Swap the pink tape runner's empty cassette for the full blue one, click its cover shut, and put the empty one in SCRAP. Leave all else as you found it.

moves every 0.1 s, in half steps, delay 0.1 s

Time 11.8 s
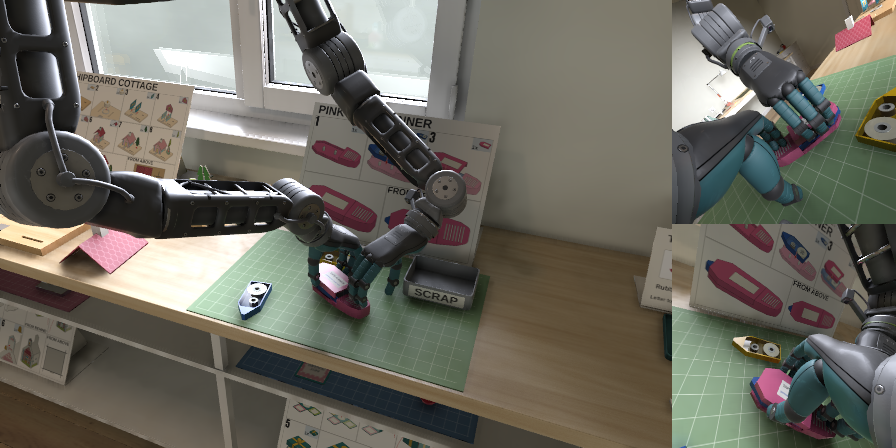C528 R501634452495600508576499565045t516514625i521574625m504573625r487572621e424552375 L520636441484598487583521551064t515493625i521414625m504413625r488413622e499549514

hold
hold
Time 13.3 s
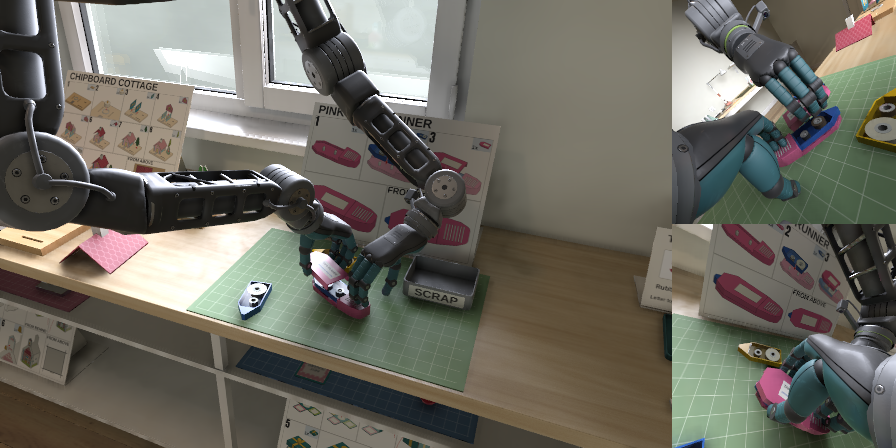C528 R495626452495600508576499565045t516514625i522574625m504573625r488573622e420552372 L519635441484598488583520552052t515482624i521417625m504415625r488417622e499550514

R488420440 L494474501505498497500t500510500i500497500m500501500
R515414424 L485480502507496496500m500498501
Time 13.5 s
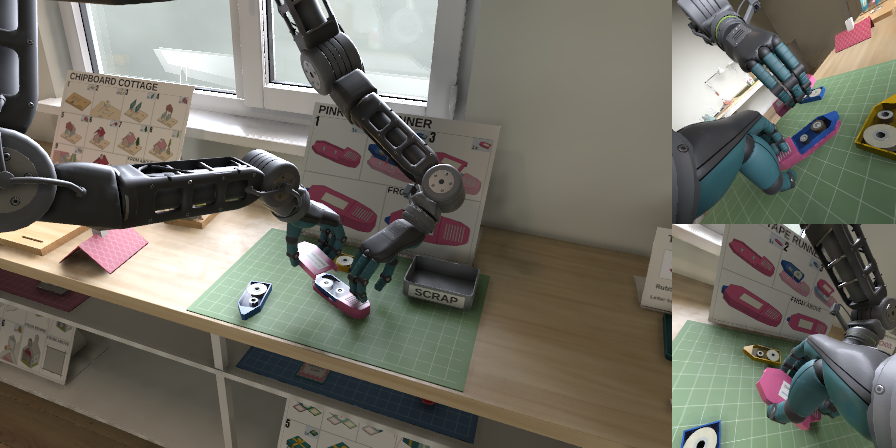C528 R491618447495600508576499565045t516514625i522574625m504573625r488573622e415549366 L519633442485598489583518552031t516470622i521428625m504421624r488417622e498550516

R531416419t499524496r500497499 L464492510510494494500t499517502
R537422425 L448500519513490495500
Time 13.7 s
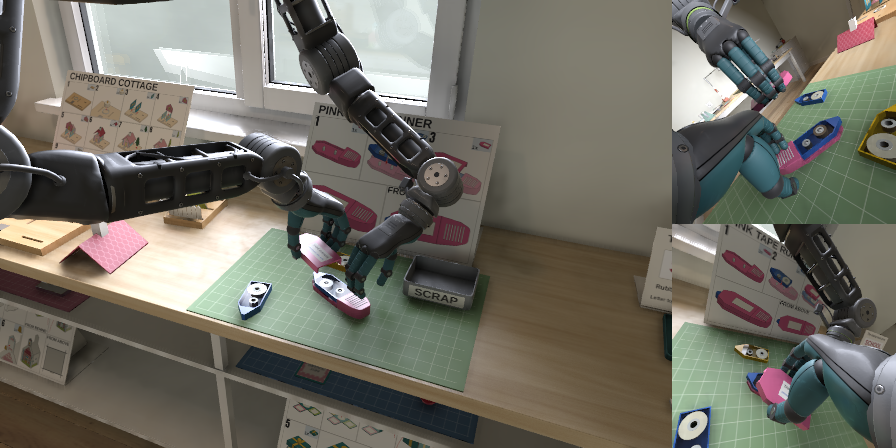C528 R494609438495600508576498565045t516514625i522574625m504573625r488573622e415544358 L517631442487599492583515554051t516485624i521420625m504419625r488417622e497551520

R535432433 L440502520515488494500
R530444445 L440502520515488494500
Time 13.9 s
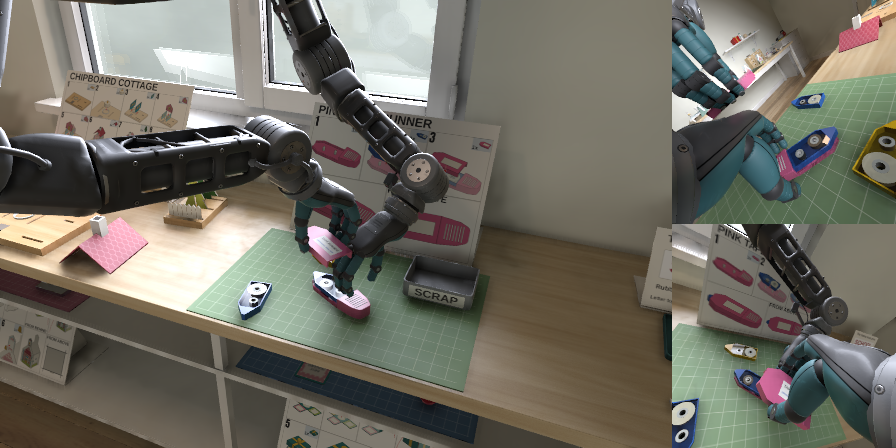C528 R498600430495600508576498565045t515514625i521574625m504574625r488573621e416538351 L511631444490599497581510558056t515489624i521418625m504418625r488417622e493552525

R521460457 L446502516516490495500
R514474473 L463502513511494496500
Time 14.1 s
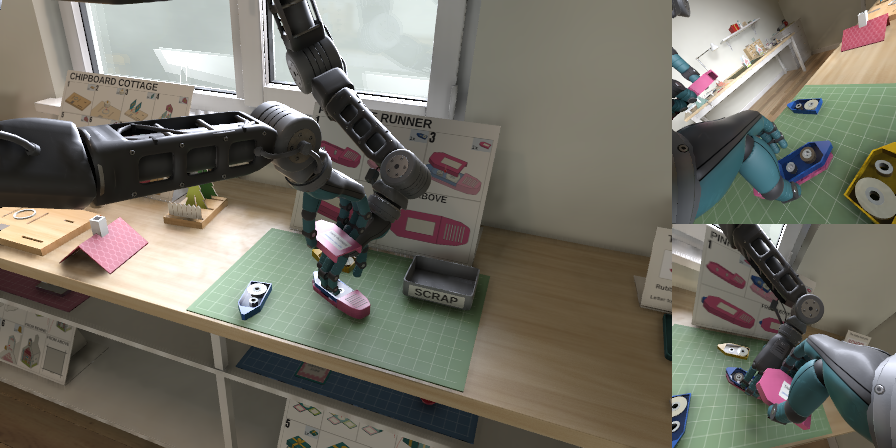C528 R500595425495600508576499565045t515514625i521574625m504574625r488573621e417534347 L504631447492600502578505562056t515489625i521418625m504418625r488417622e489553530

R507488489 L476506507506496499500
L487508505
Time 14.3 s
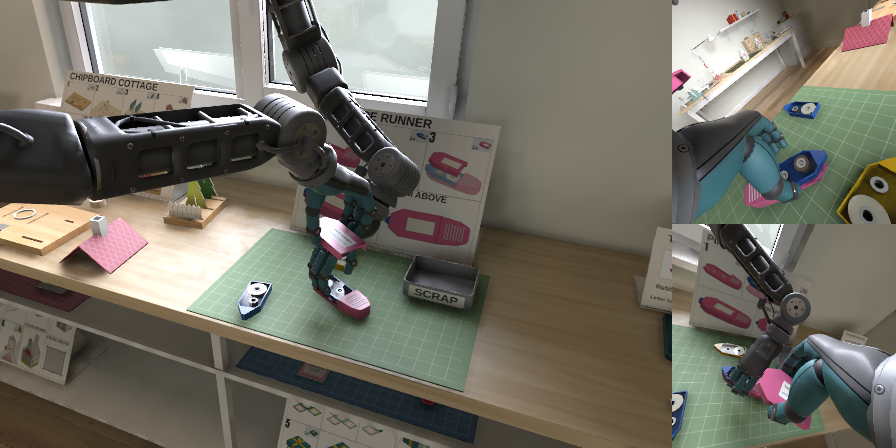C528 R501592422495600508576499565045t515514625i521574625m504574625r488573621e418532344 L501632448494600506577501564056t515489625i521418625m504418625r488417622e487554532

hold
hold
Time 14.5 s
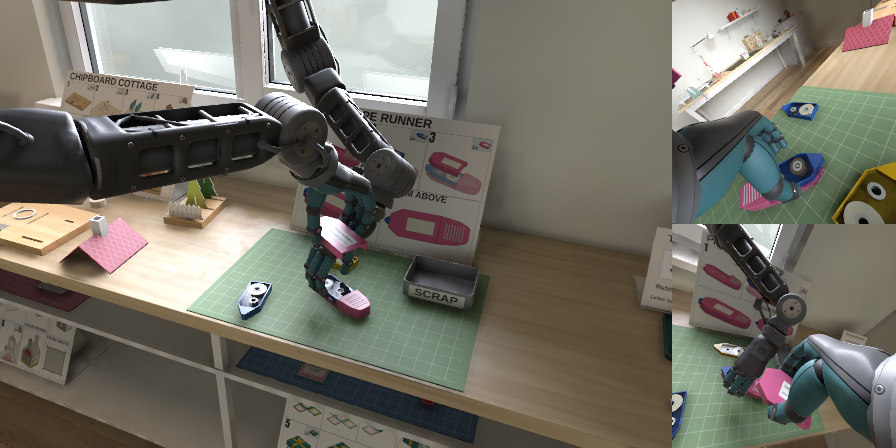C528 R502592422495600508576499565045t515514625i521574625m504574625r488573621e418532344 L500633448493600507576501565056t515489625i521418625m504418625r488417622e486554532

hold
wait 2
L502512499502502499500t500494500i500505500m500505500r500505500
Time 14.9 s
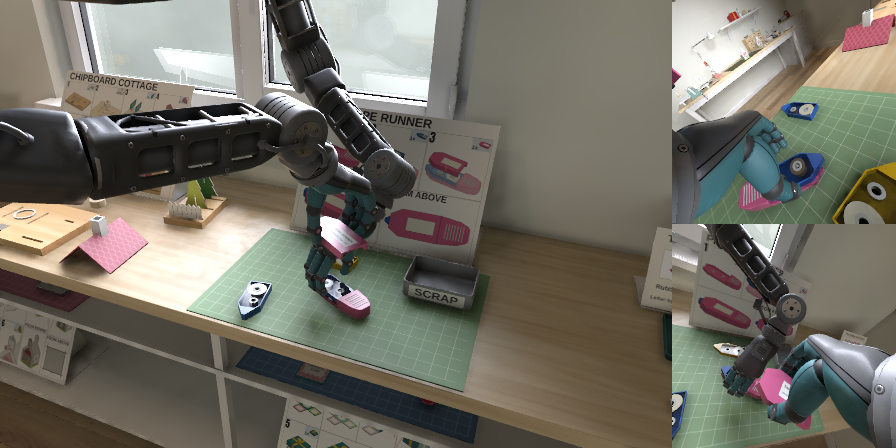C528 R502592422495600508576499565045t515514625i521574625m504574625r488573621e418532344 L500633448493600506576501564056t515489625i521418625m504418625r488417622e486554532

L503524498502504499500
L503526498i500505500m500505500r500505500
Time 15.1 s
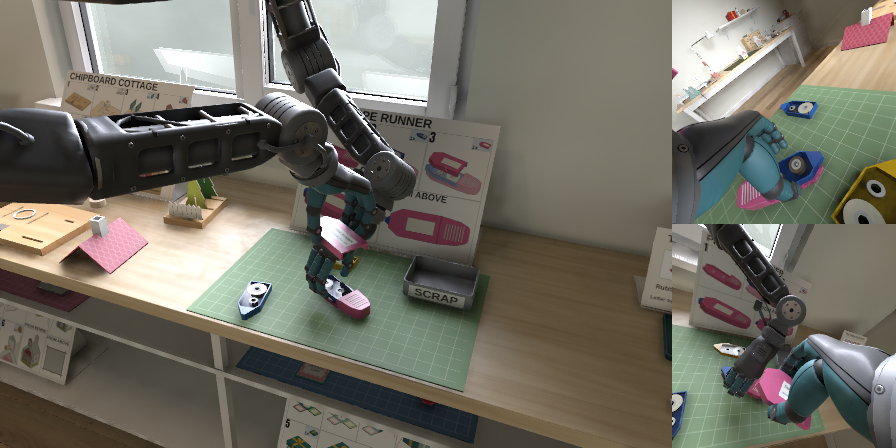C528 R502592423495600508576499565045t515514625i521574625m504574625r488573621e418532344 L500634448494600507577500564051t515487625i521420625m504420625r488419622e486554532

L502520499t500496500i500505500m500505500r500505500
L500514500t500501500i500505500m500505500r500505500
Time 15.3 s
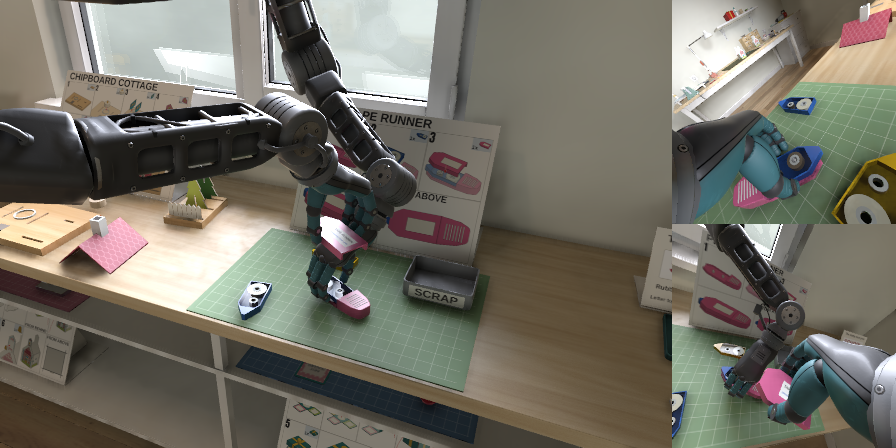C528 R502592422495600508576499565045t515514625i521574625m504574625r488573621e418532344 L501637448494600507578500563046t515484625i521423625m504423625r488422622e487554530

L500510500i500505500m500505500r500505500
Li500505500m500499500r500505500
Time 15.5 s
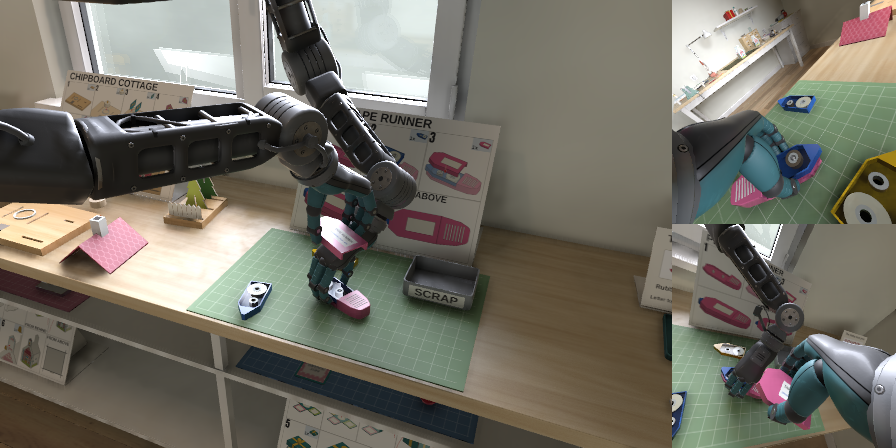C528 R502592422495600508576499565045t515514625i521574625m504574625r488573621e418532344 L501638448494600507578500563043t516484625i521426625m504426625r488426622e487554529

Lt499495500i500501500m500501500r500505500
L499504503t500490499i500502500r500501500
L499500503t500489499m500502500r500501500
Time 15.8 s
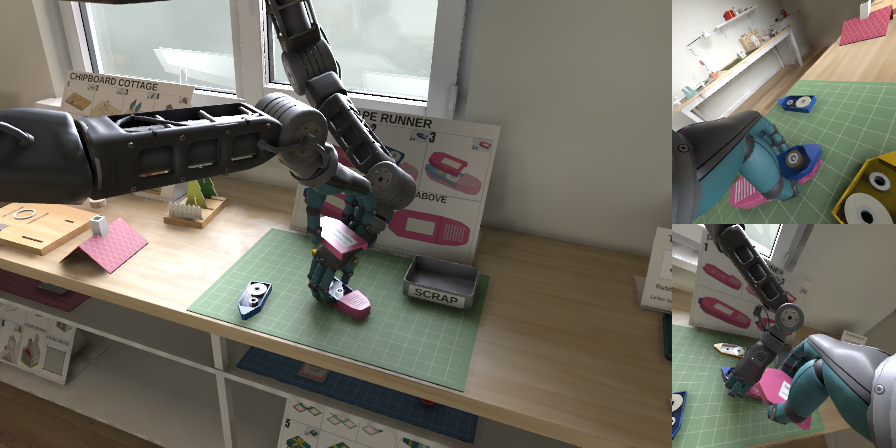C528 R502592422495600508576499565045t515514625i521574625m504574625r488573621e418532344 L501638448494600507578500563045t516486625i521428625m504425625r488428622e487554529

L498492501t500491499m500502499
L498484501t500492499i500504499m500504499r500502499
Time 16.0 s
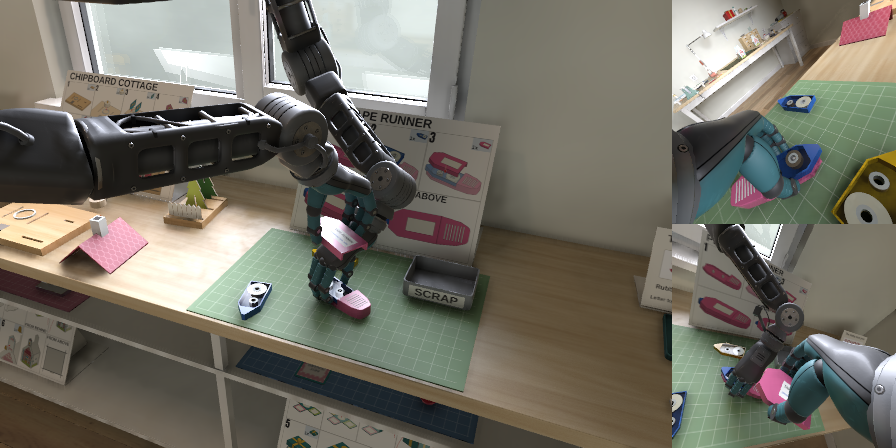C528 R502592422495600508576499565045t515514625i521574625m504574625r488573621e418532344 L501638448494600507578500563042t516483624i521427626m504426626r488428622e487554529

L500472500t500492499i500506499m500504499
L504460500500498500500t500491499i500507499r500503499
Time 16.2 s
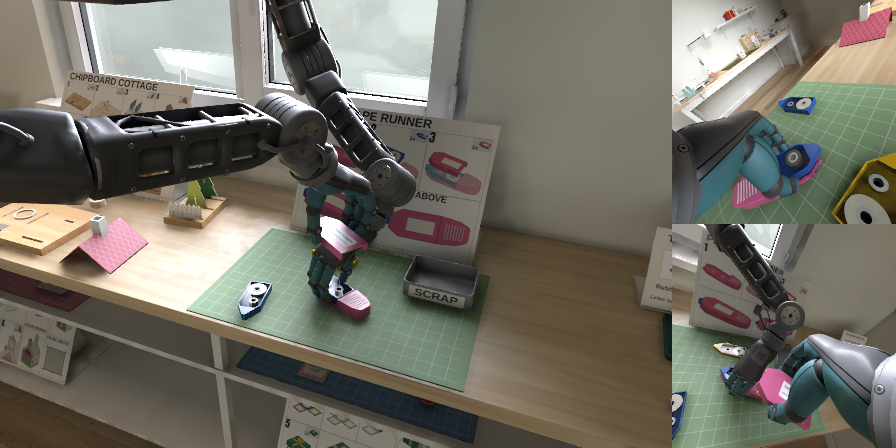C528 R502592422495600508576499565045t515514625i521574625m504574625r488573621e418532344 L500636448494600507578500563039t516481624i521427626m504427625r487428622e487554530

L520454502500488500500t500489499i500507499m500503500r500502500
L541456503500476500500t500488498i500507499m500503500
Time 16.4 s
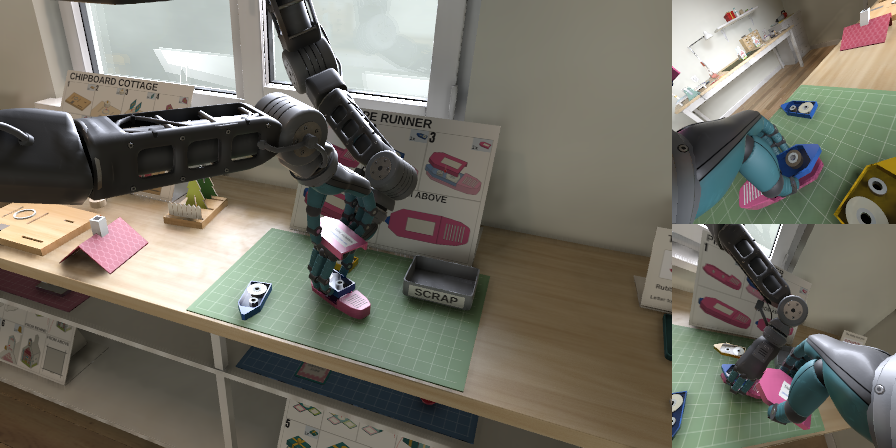C528 R502592422495600508576499565045t515514625i521574625m504574625r488573621e418532344 L501632448494600507577500564039t516482624i521428625m504428625r487428621e487554532

L571468506500464500500t500486497i500508498m500504499
L597484507500454500500t500485497i500509498r500503499
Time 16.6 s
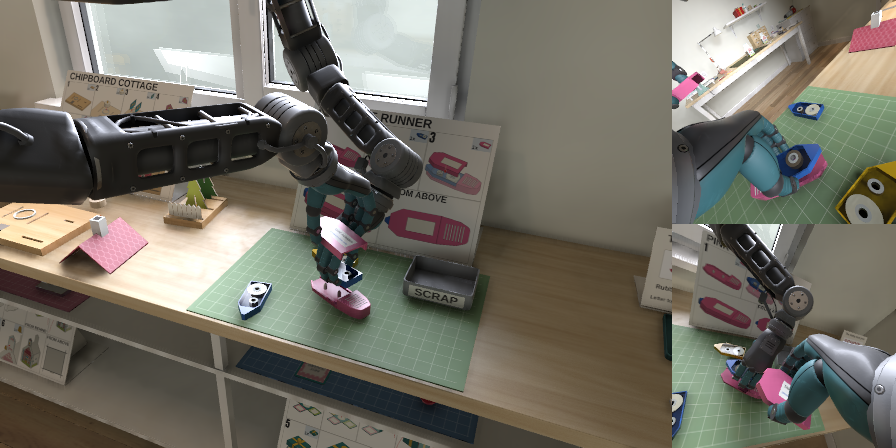C528 R502592422495600508576499565045t515514625i521574625m504574625r488573621e418532344 L505627448494600507572500570038t516481625i521428626m504428625r487428622e487553535

L613496510500448500500
Rt501524495i499487497m501494499 L616500510500446500500
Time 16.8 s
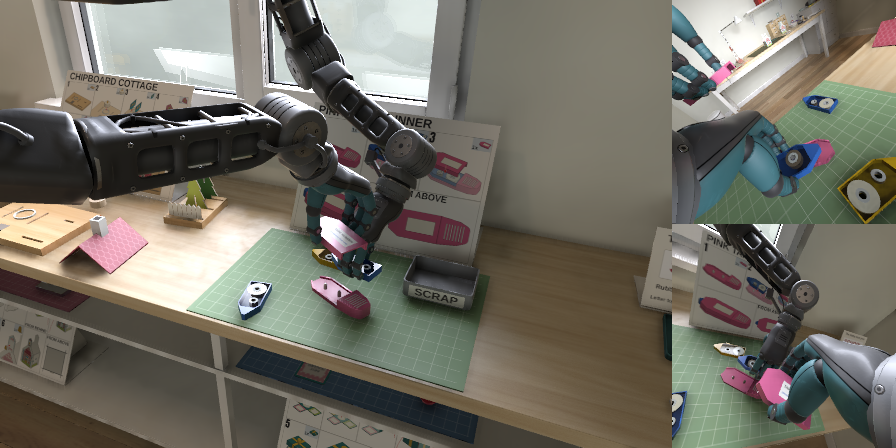C528 R502592422495600508576499565045t515514625i521574625m504574625r488573621e418532344 L515625449492600505559500581038t516481624i521429625m504428625r487429622e489552536

L615500509500446500500
L613500510499448498500
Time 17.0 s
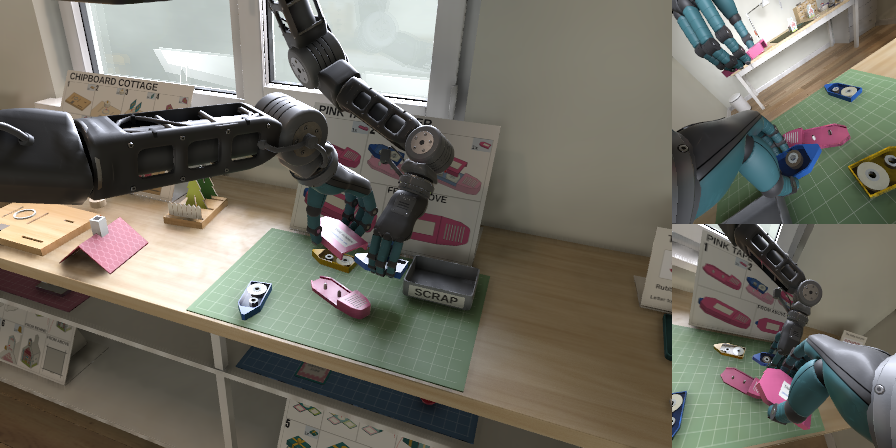C528 R502592422495600508576499565045t515514625i521574625m504574625r488573621e418532344 L528625450491599504541501591038t516481624i521429625m504429625r487429621e491552535

L603508509499452498500
L590516507499456498500
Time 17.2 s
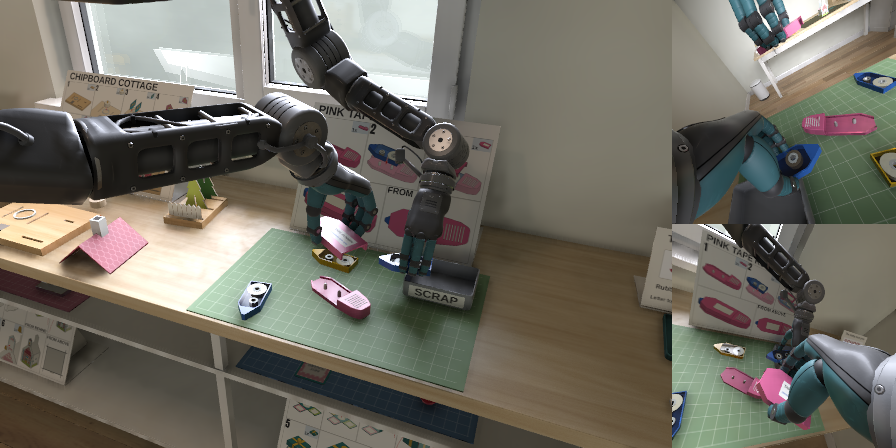C528 R502592422495600508576499565045t515514624i521574625m504574625r488573621e418532344 L540625451490599501522501597038t516481624i521429625m504429625r487429621e493551534

L563528504499468498500
L538536505502478499500
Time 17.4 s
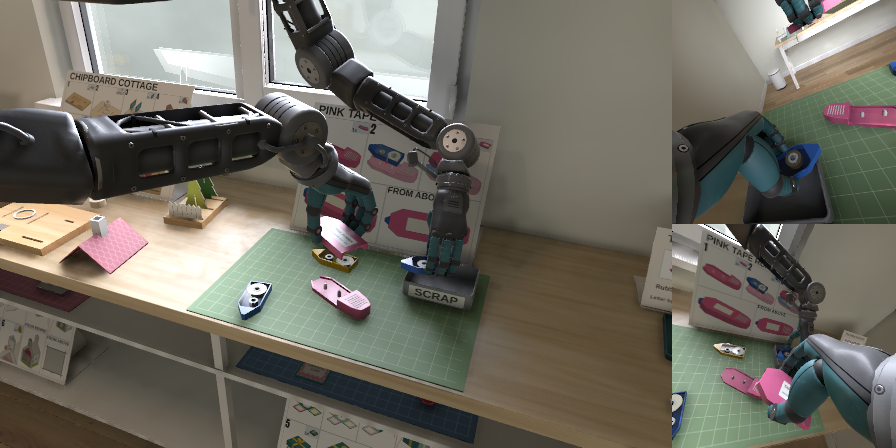C528 R502592422495600508576499565045t515514624i521574625m504574625r488573621e418532344 L550626451489599499506501600038t516481624i521429625m504429625r487429621e495551531

L515544502
L504542500
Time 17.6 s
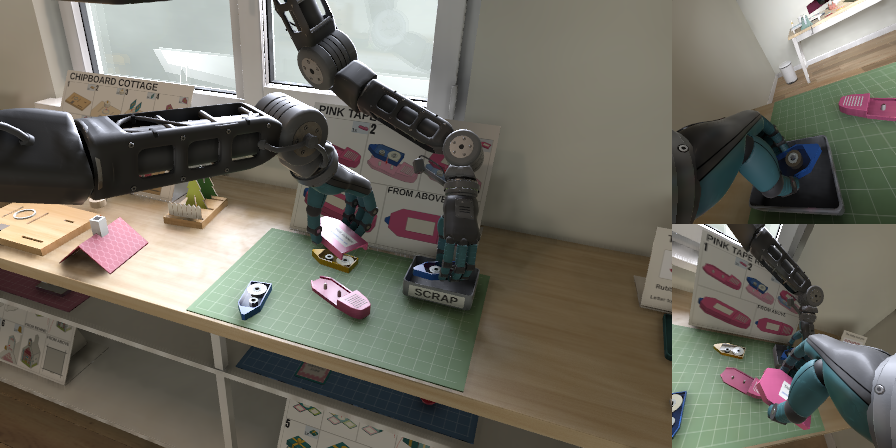C528 R502592423495600508576499565045t515514624i521574625m504574625r488573621e418532344 L554630452489599499497501600038t516481624i521429625m504429625r487429621e496550528

L499534498499500498500
L500524500
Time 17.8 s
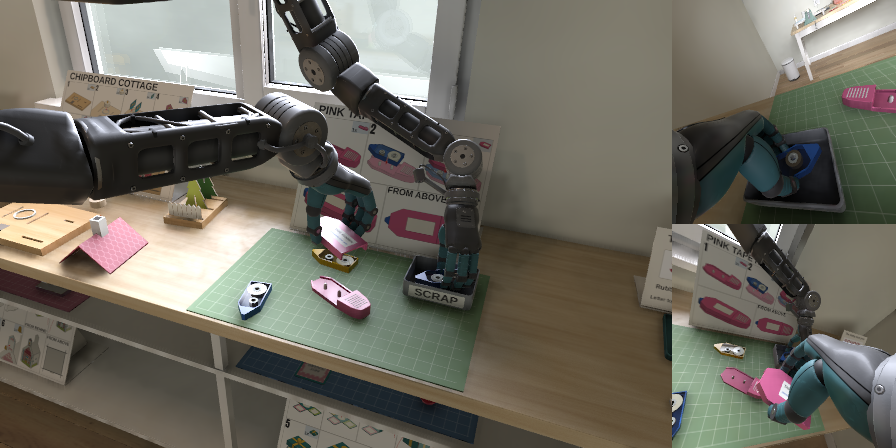C528 R502592422495600508576499565045t515514624i521574625m504574625r488573621e418532344 L555635452489599499496501600038t516481624i521429625m504429625r487429621e497550526

hold
L498506501
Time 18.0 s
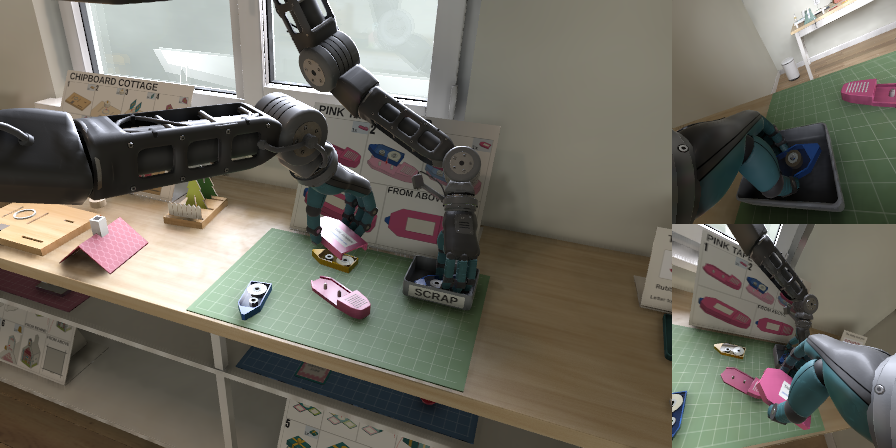C528 R502592422495600508576499565045t515514624i521574625m504574625r488573621e418532344 L555637452490599498496501600038t516481624i521429625m504429625r487429621e497550524

L497506502
hold
Lt499488498i499507499m500503500r500501500
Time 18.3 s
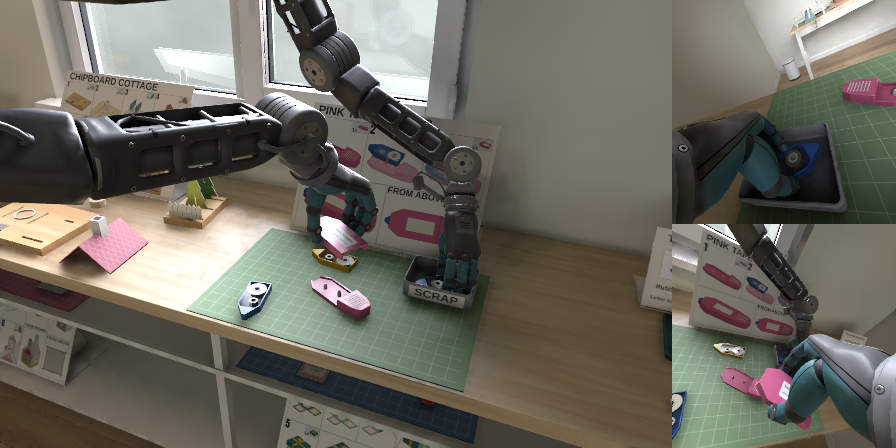C528 R502592422495600508576499565045t515514624i521574625m504574625r488573621e418532344 L555637452490600498496501600038t516482624i521428625m504429625r487429621e497550524

L497504502t500496500i500502500m500501500
Lt500501500i500499500m500499500r500499500
L497502502t500503500i500497500m500497500r500497500
L497498502t500505500i500495500m500494500r500494500
L498486501t499508500i500489500m500489501r500490500
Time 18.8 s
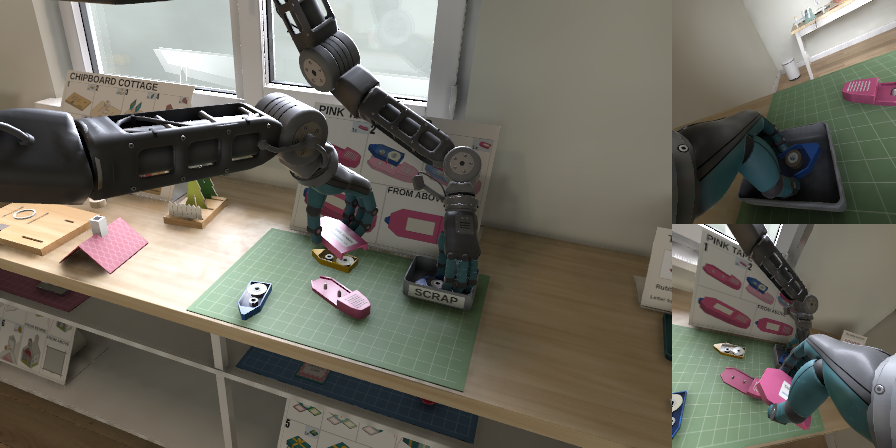C528 R502592422495600508576499565045t515514624i521574625m504574625r488573621e418532344 L555637452490600498496501600041t516484624i521427625m504428625r487428621e497550524

L499470498t499505500i500492500m500490500
L492454498500496500500t499502500m500495500
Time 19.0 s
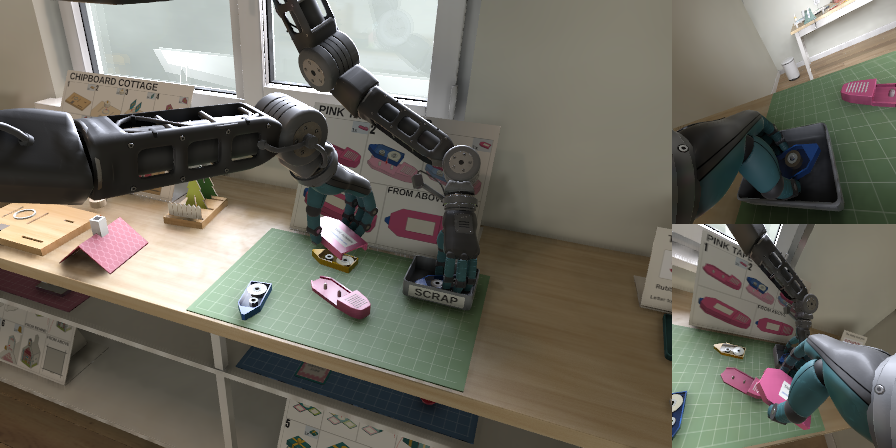C528 R501592422495600508576499565045t515514624i521574625m504574625r488573621e418532344 L555636452490599498496501600049t516487625i521423626m504423625r487423621e497550525

L477450497500490500500
L448462494500478500500t500499500
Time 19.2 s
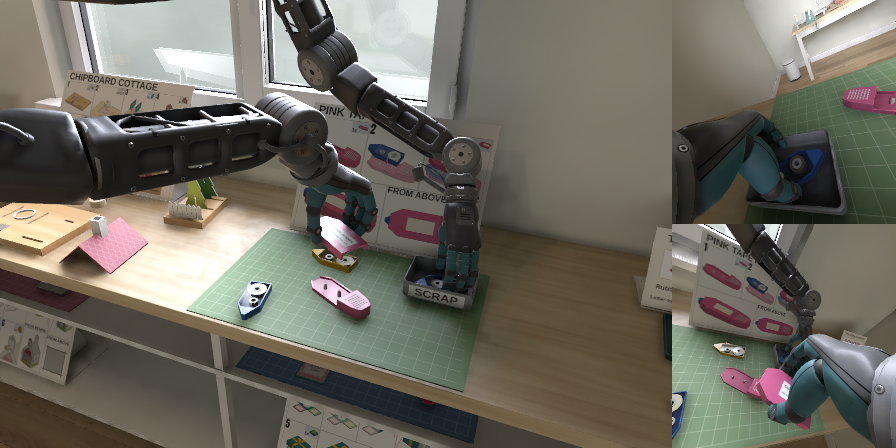C528 R502592422495600508576499565045t515514624i521574625m504574625r488573621e418532344 L555631452490600498495501600057t515490624i521418626m504417625r487419621e495551528

L419478490500466500500
L394492486501458502500
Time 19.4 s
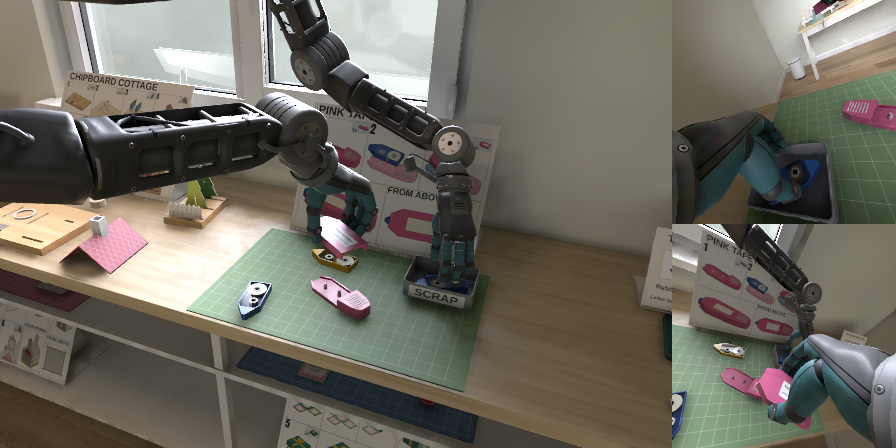C528 R502592422495600508576499565045t515514624i521574625m504574625r488573621e418532344 L550627451491600498487501599056t515489624i521418626m504418625r487418621e490552534

L383498483500454500500r500499500e368520520
L379498481498452501500
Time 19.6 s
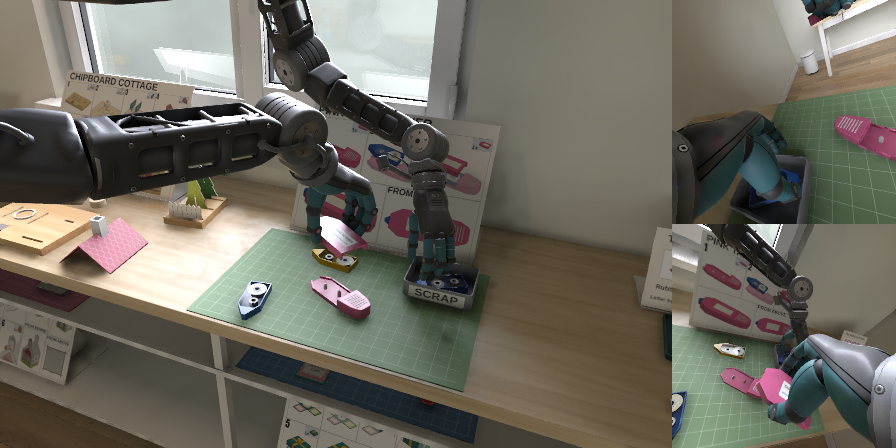C528 R502592423495600508576499565045t515514624i521574625m504574625r488573621e418532344 L539626450491600497472500596056t515489624i521418626m504418625r487418621e479554538

L378500482498450501500e360500500
L381500484500450500500e377488504
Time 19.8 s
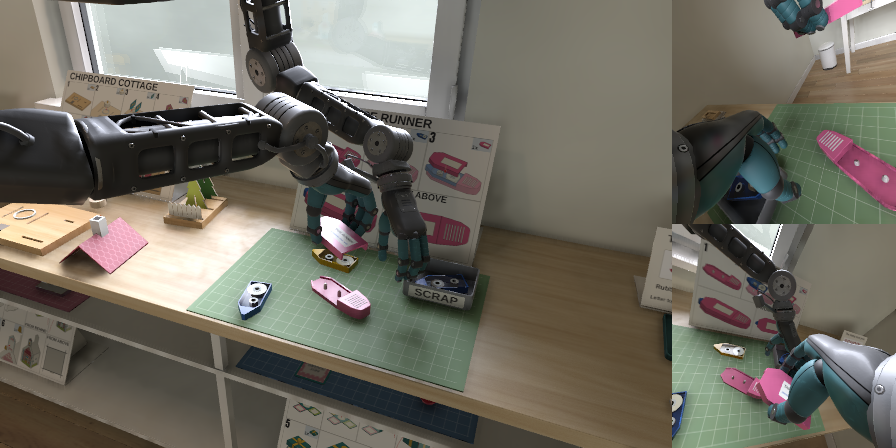C528 R502592422495600508576499565045t515514624i521574625m504574625r488573621e418532344 L526626448491599494455501589056t515489624i521418626m504418625r487418621e463556539

Rt502524496 L381500484502452499500e383478500
L380500483500452500500e383472488
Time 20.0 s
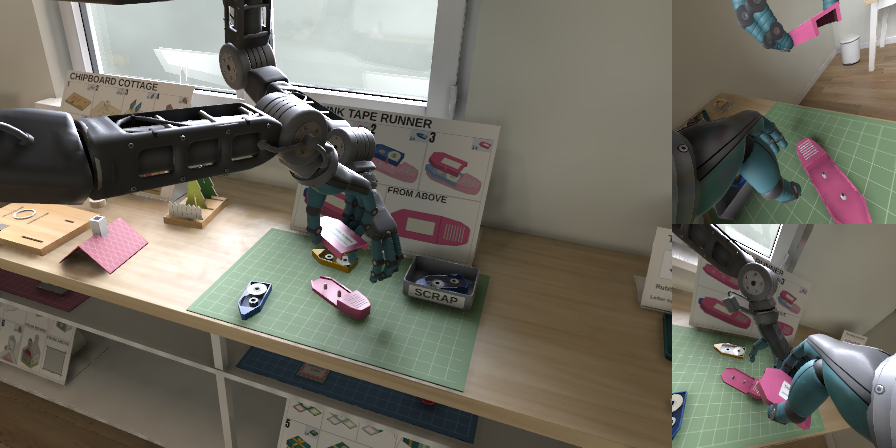C528 R502592422495600508576499565045t515514624i521574625m504574625r488573621e418532344 L513626447492599493439501579056t515489624i521418626m504418625r487418621e449555539

L380500483500452500500e384464478
L381500484502452499500e393458473
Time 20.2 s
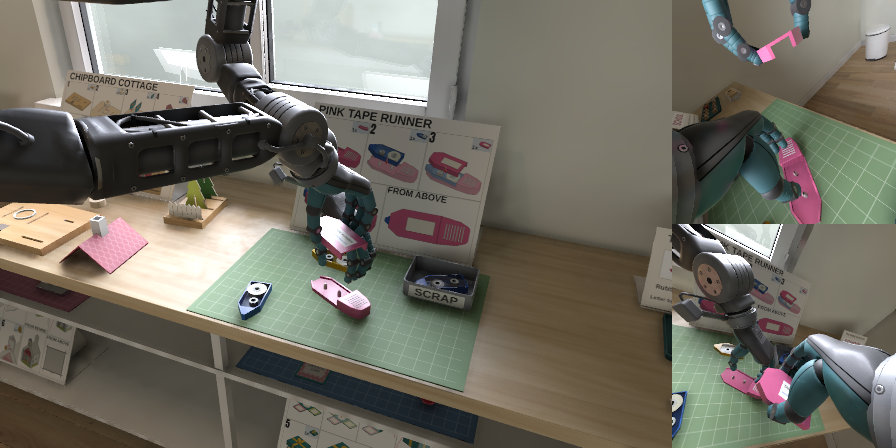C528 R502592422495600508576499565045t516514625i521574625m504574625r488573621e418532344 L500626445493599491426501567056t515489624i521418626m504418625r487417621e436552538

L384500485502452499500e409456473
L397504487500456500500e431464474
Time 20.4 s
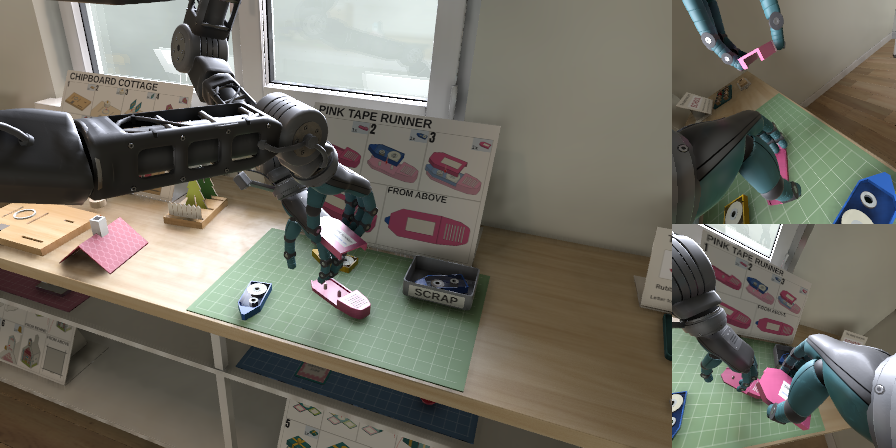C528 R502592422495600508576499565045t516514625i521574625m504574625r488573621e418532344 L487626443495599490415501552056t515489624i521418626m504418625r487417621e425547535

L414510488499462498500e457476479
L437524491500470500500e485492483
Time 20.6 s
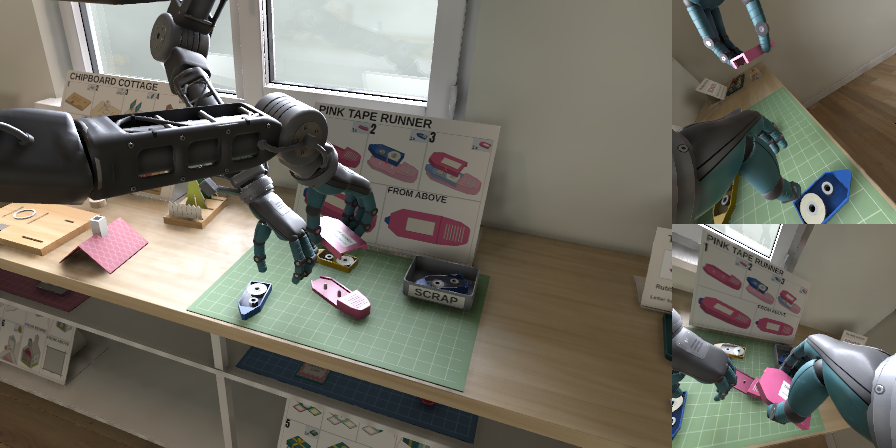C528 R501593422495600508576499565045t516514625i521574625m504574625r488573621e418532344 L475626442496599489407500537056t515489624i521418626m504418625r487417621e417543533

L455534494500476500500e506506487
L477534497502486499500e518514491
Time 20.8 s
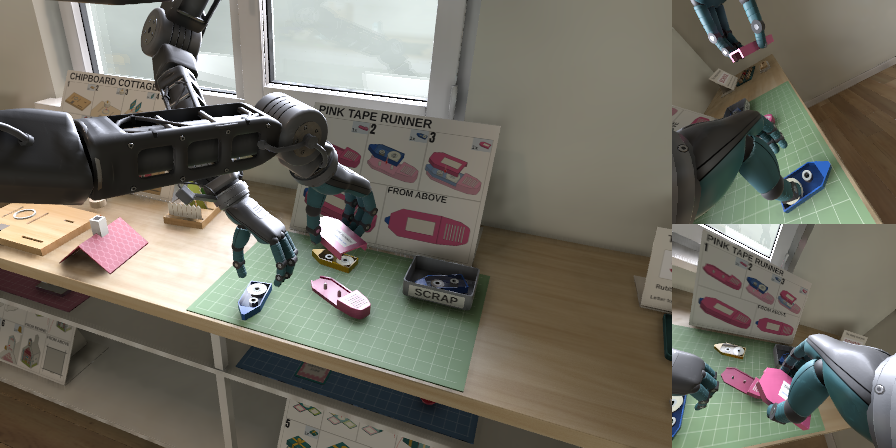C528 R501592422495600508576499565045t516514625i521574625m504574625r488573621e418532344 L468628441497599489403501526056t515489624i521418626m504418625r487417621e414542531

L491526501e520514498
L498514501e513508502
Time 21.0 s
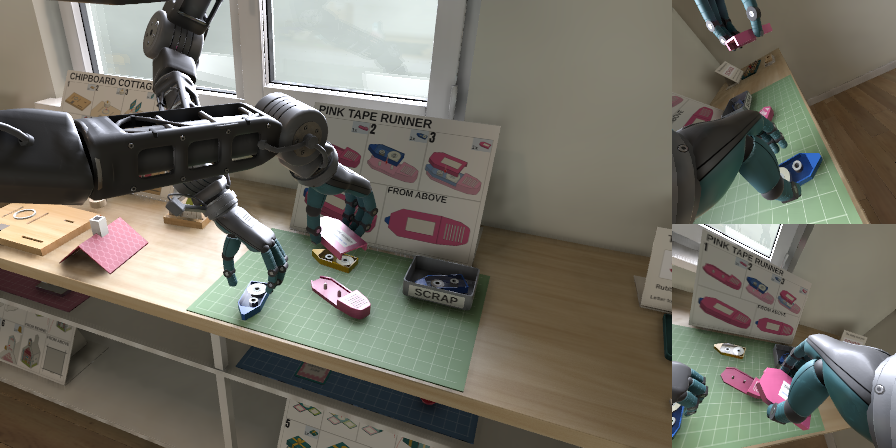C528 R501592422495600508576499565045t516514625i521574625m504574625r488573621e418532344 L465632440499599489402501520056t515489624i521418626m504418625r487417621e416543530

hold
L500502500
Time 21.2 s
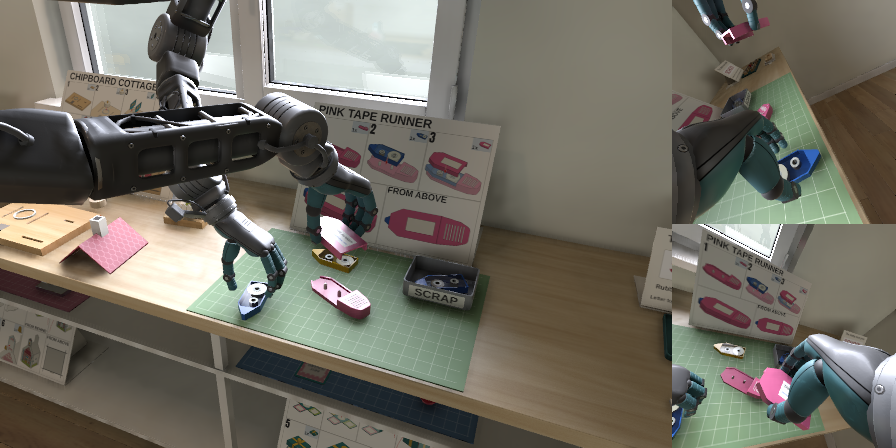C528 R502592422495600508576499565045t516514625i521574625m504574625r488573621e418532344 L465634440499599489402501520056t515489624i521418626m504418625r487417621e418544530

hold
hold
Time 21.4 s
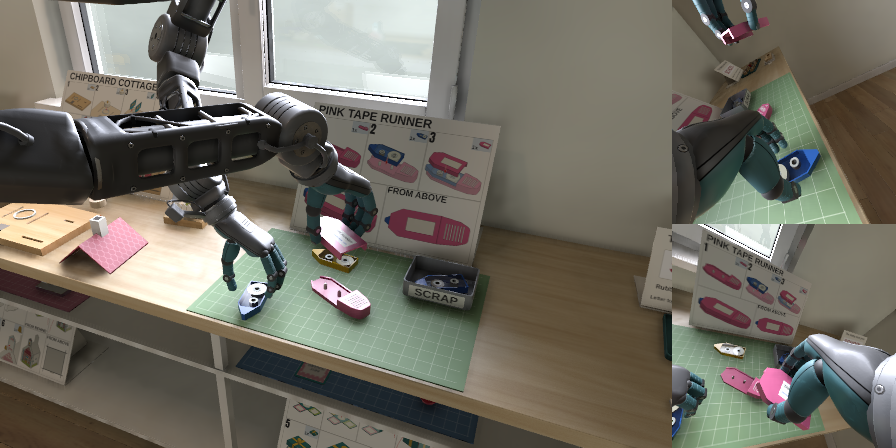C528 R502592422495600508576499565045t516514625i521574625m504574625r488573621e418532344 L465634440499599489402501520056t515489624i521418626m504418625r487417621e418545530

Rt500524495
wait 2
L505502504500498500500
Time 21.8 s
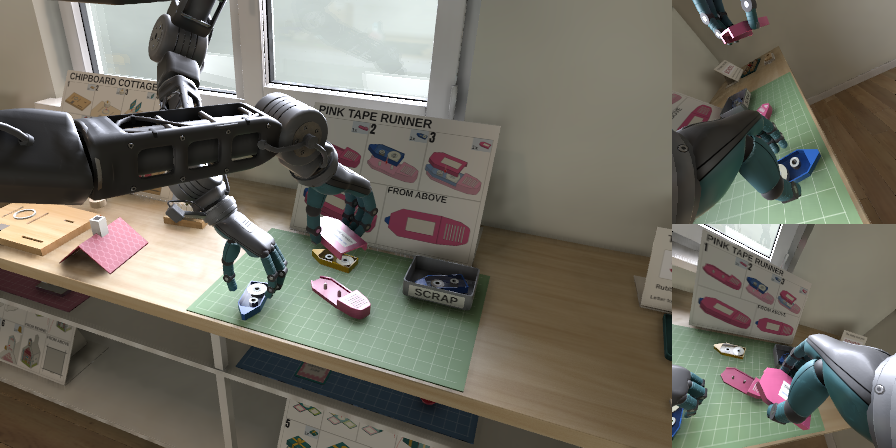C528 R502592422495600508576499565045t516514624i521574625m504574625r488573621e418532344 L465634440499599489402501520056t515489624i521418626m504418625r487417621e418545530

L509506507500496500500e516508507
L508512505e523514507
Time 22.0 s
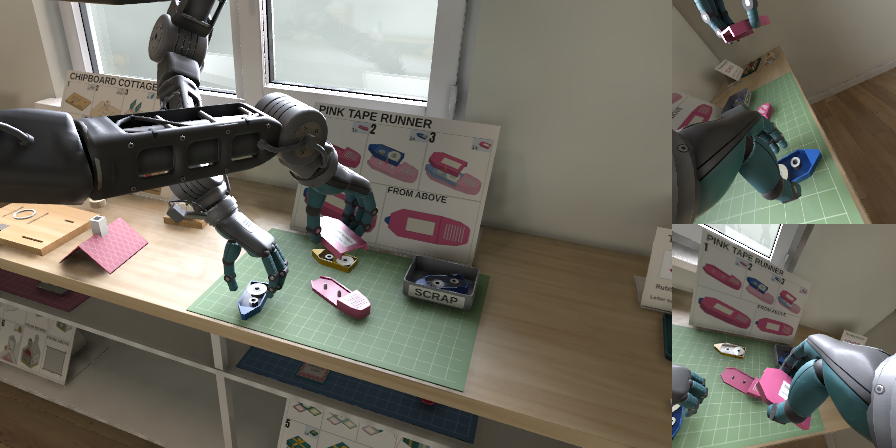C528 R501592422495600508576499565045t516514624i521574625m504574625r488573621e418532344 L465634441499599489402501519056t515489624i521418626m504418625r487417621e418545530

L504518502e524514505
L499518498e522512501
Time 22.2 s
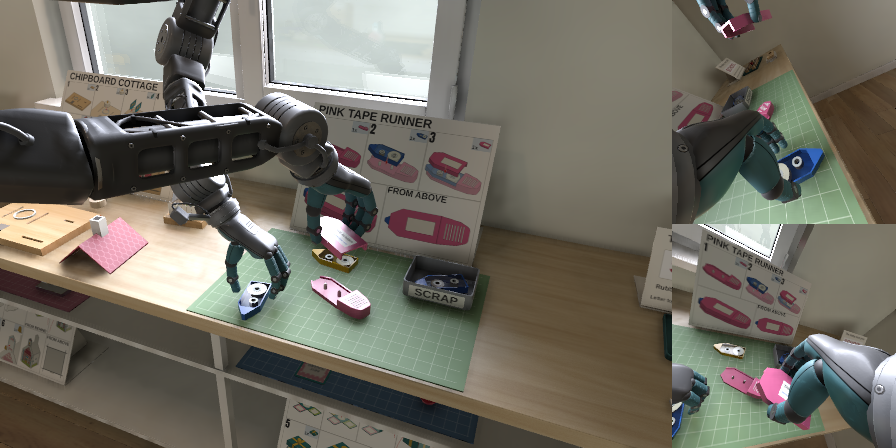C528 R502593422495600508576499565045t516514624i521574625m504574625r488573621e418532344 L466636441499599489402501518056t515489624i521418626m504418625r487417621e421546531

L500514500e520510502
L500508500e513506502
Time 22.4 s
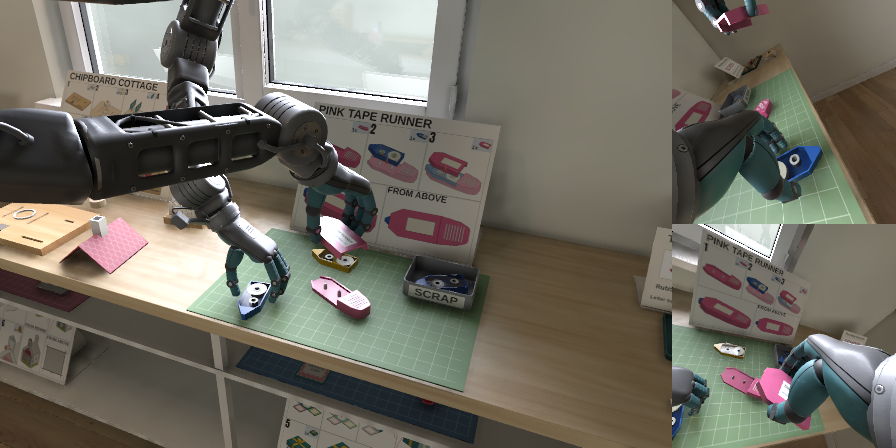C528 R502592422495600508576499565045t516514624i521574625m504574625r488573621e418532344 L466638441499599489402501518056t515489624i521418626m504418625r487417621e423547531

L500504500
hold
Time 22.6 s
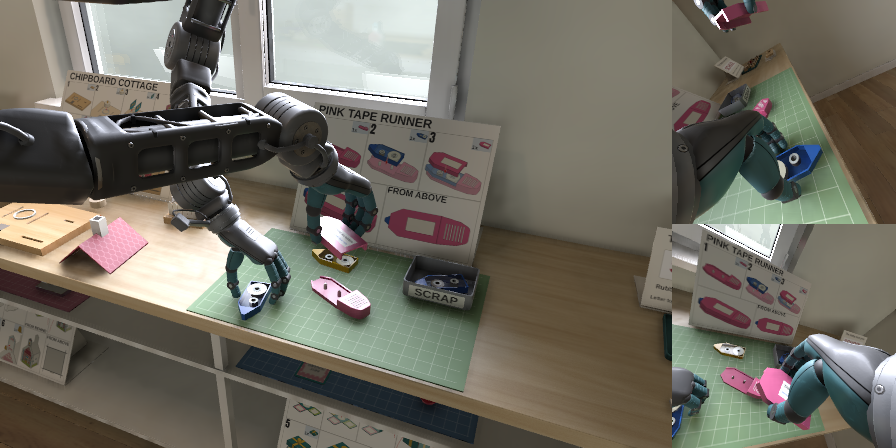C528 R502592422495600508576499565045t516514624i521574625m504574625r488573621e418532344 L466638441499599489402501518056t515489624i521418626m504418625r487417621e424548531

hold
L500500500t500495500i500505500m500505500r500505500
L500502500
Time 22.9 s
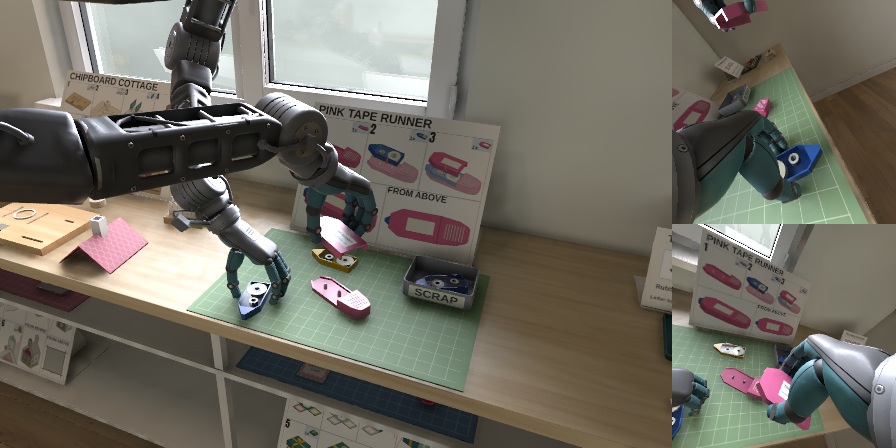C528 R502592422495600508576499565045t516514624i521574625m504574625r488573621e418532344 L466639441499599489402501519056t515489624i521418626m504418625r487417621e425548531

Lt500495500i500505500m500505500r500505500
Lt500496500i500505500m500505500r500505500
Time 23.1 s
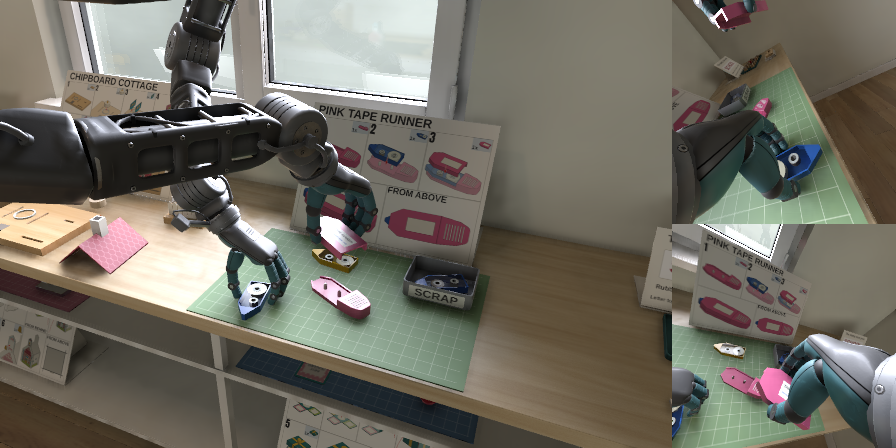C528 R502592422495600508576499565045t516514624i521574625m504574625r488573621e418532344 L466639441499599489402501519049t515485624i521421626m504421625r487421621e425548531

Lt500496500i500505500r500505500
Lt500496500i500506500m500504500r500505500
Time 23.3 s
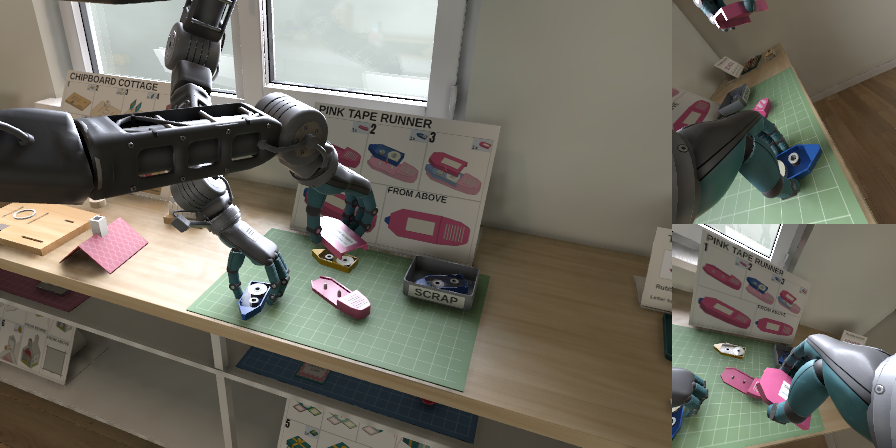C528 R502592422495600508576499565045t516514624i521574625m504574625r488573621e418532344 L466639441499599489402501518045t515484625i521424626m504423625r487423621e425548531

Lt500496500i500506500m500504500r500505500
Lt500501500i500501500m500504501r500505500
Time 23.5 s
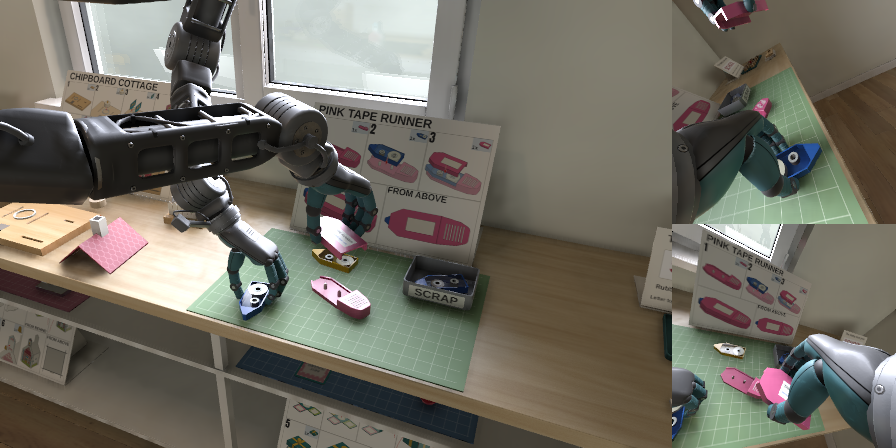C528 R502592422495600508576499565045t516514624i521574625m504574625r488573621e418532344 L466639441499599489402501519041t515482625i521427626m504426625r487426621e425548531

Rt499524495m500493498r500497500 Lm500504501r500499500
L500496500t500496499i500503499m500499500r501500500
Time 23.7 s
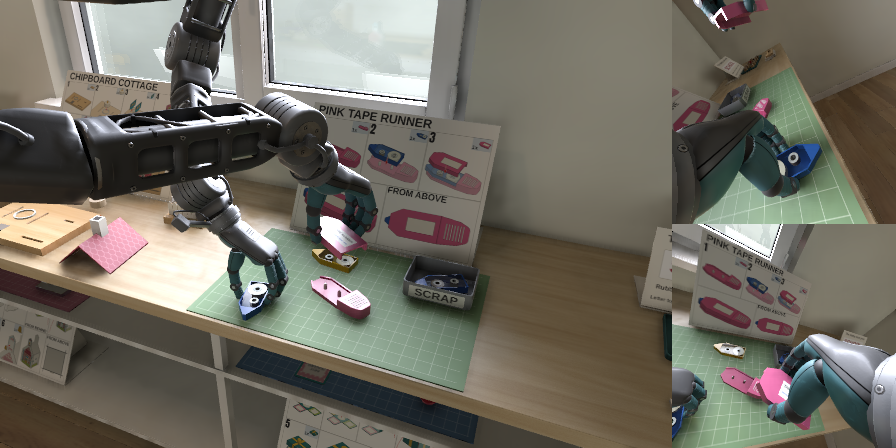C528 R502592422495600508576499565045t516514624i521574625m504574625r488573621e418532344 L466639441499599489402501519040t516483625i521428626m504428625r487428622e425548531

L498486501t500488498i500507499m500500499r500501500e507502512
L500474500500502500500t500483497i500509498m500502498e518506522
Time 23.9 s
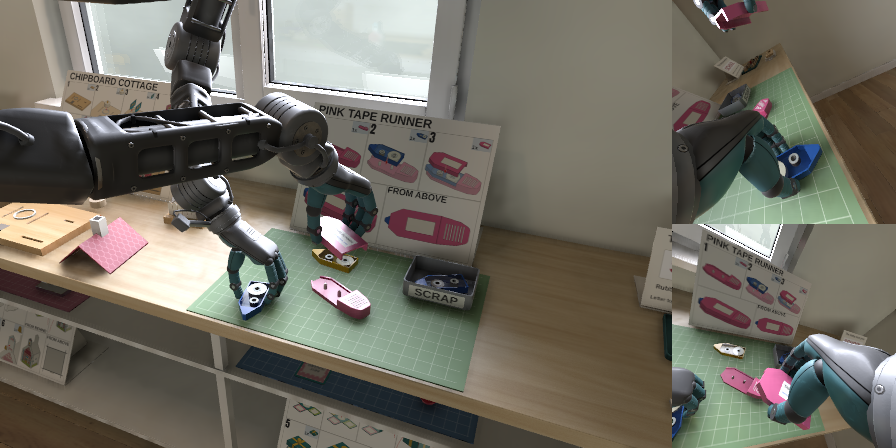C528 R502592422495600508576499565045t515514624i521574625m504574625r488573622e418532344 L466638441499599489402501518040t516484625i521428626m504428626r487428622e425548531

L507468500499514498500t500484497i500510498m500504499e522504533
L513470502500528500500r500503499
